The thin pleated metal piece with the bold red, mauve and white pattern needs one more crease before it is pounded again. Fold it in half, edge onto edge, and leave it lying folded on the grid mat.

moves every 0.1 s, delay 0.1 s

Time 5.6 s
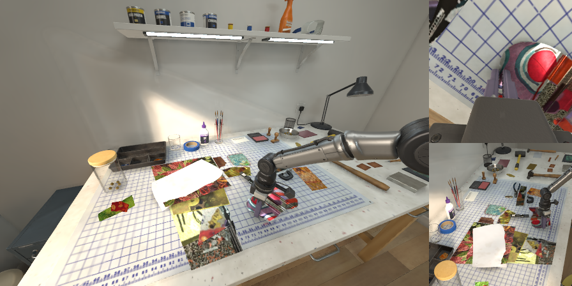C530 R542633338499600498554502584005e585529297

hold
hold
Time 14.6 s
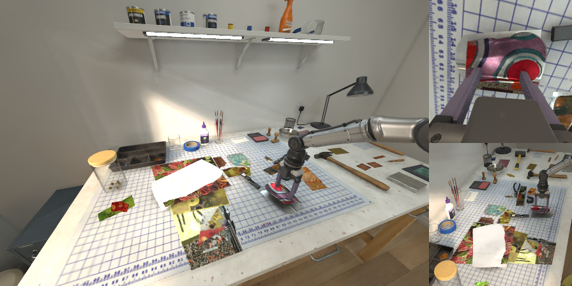C530 R575627360500600500459500591062e602526303

R498515499
R499509499
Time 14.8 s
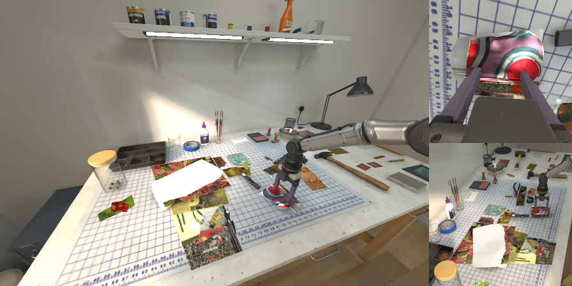C530 R574631360500600500460500591062e600527305

R500501500
R502491501500499500500
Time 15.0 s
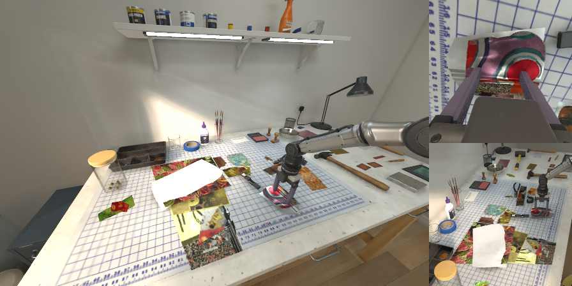C530 R574632360500600500460500591062e600528305

R505483502
R511480505
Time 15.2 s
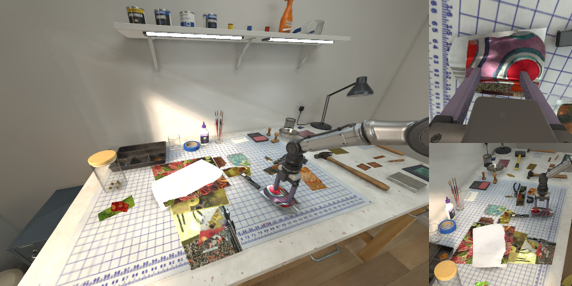C530 R575629360500600500459500591062e600528305

R515482507
R511489505
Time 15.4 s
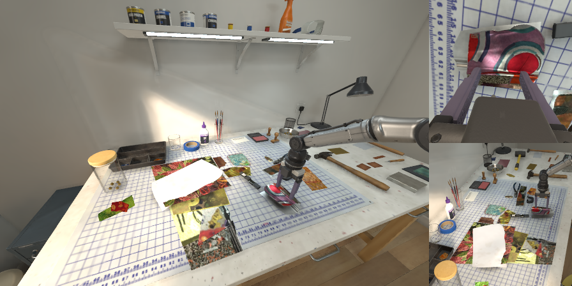C530 R578625361500600500459500591062e602526303

hold
hold
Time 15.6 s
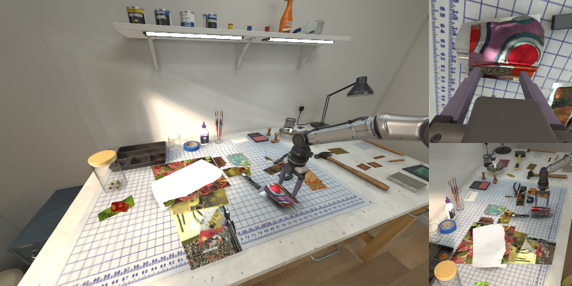C530 R579623362500600500459500591062e604525303

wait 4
R505504503500498500500
R509510506500497500500
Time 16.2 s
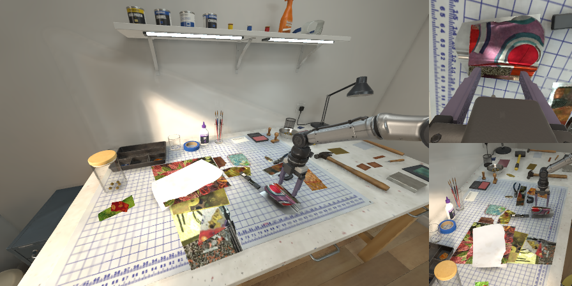C530 R579623362500600500459500591062e604525303

R507516505500498500500
R503518502
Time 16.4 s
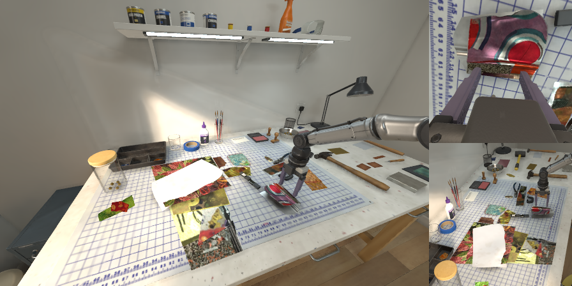C530 R581626363500600500457500590062e604526304

R501516500
R501512500
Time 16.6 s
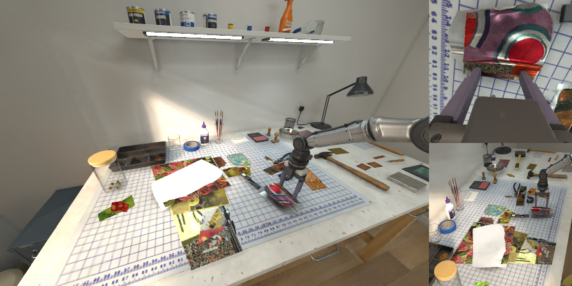C530 R582629364500600500456500590062e604527306

R500508500
R500505500
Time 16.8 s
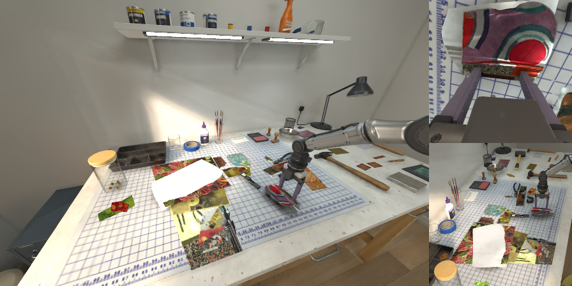C530 R582632364500600500456500590062e603528307

hold
hold
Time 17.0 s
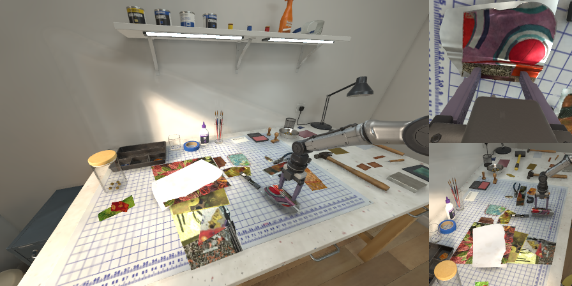C530 R582633364500600500456500590062e603529308

hold
R500497499
R500489499
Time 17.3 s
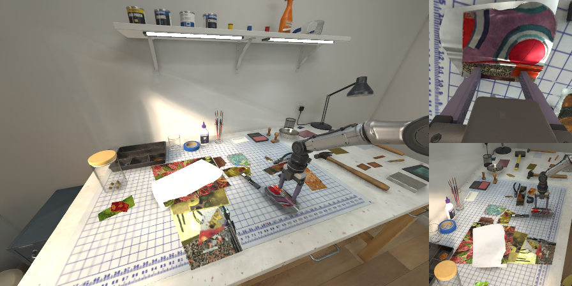C530 R582633364500600500456500590062e603529308

R500478500
R500468501500500500518
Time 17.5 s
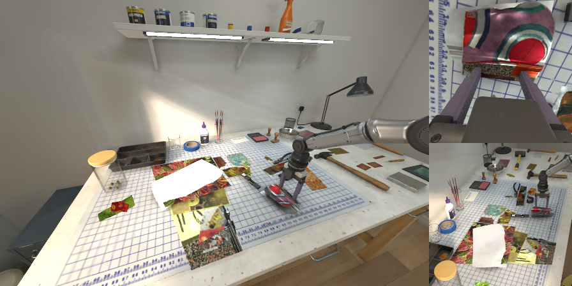C530 R582630364500600500456500590062e604528307

R499458500
R497452499
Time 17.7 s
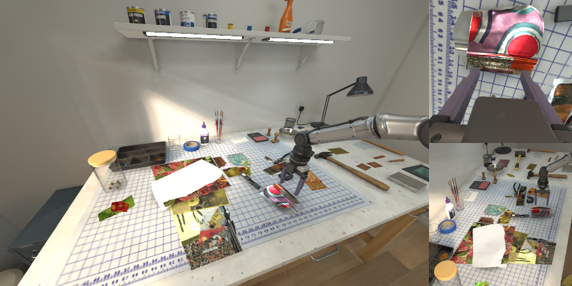C530 R582622364500600500456500590073e605526304

R496455498
R497464498
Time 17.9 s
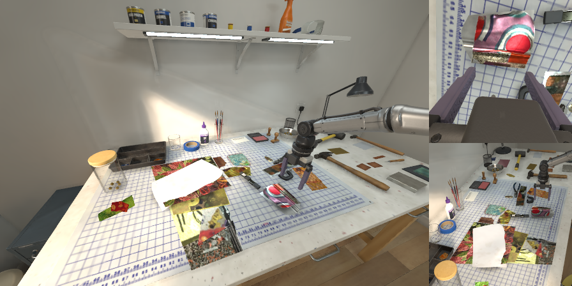C530 R581611364500600500456500590080e606523301

R499479499
hold
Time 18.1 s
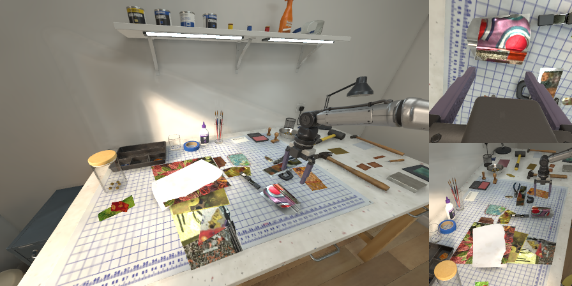C530 R581604363500600500456500590080e606521298

hold
hold
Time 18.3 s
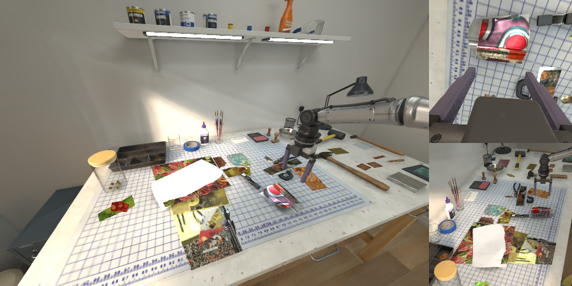C530 R581603363500600500456500590080e606521298

hold
hold
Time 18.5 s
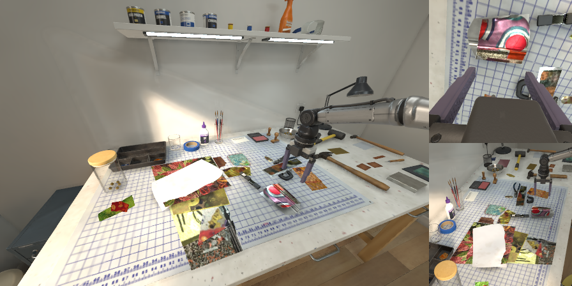C530 R581603363500600500456500590080e606521298

hold
hold
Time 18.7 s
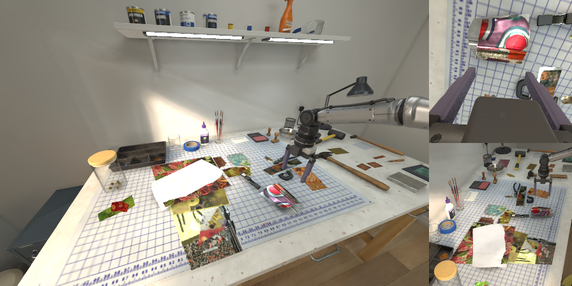C530 R581603363500600500456500590080e606521298

hold
hold
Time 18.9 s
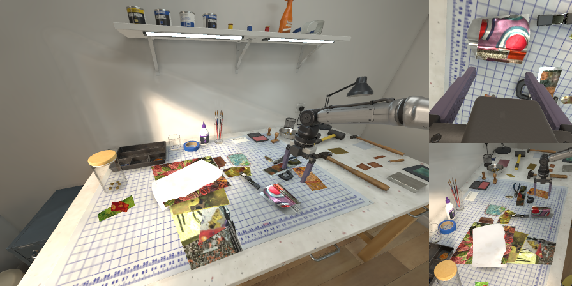C530 R581603363500600500456500590080e606521298

done
